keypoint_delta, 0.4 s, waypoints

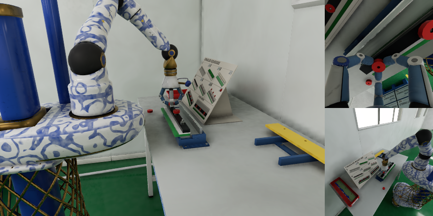R 33 333 1071, 1 100 -1, -88 1 -48, 26, tips 0 -22 132, 17 9 132, -19 9 132. Base. Camera 406, -1 30 95, 100 4 0

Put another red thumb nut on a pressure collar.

R501501500507500501492500497t500496500i503501500m498501500
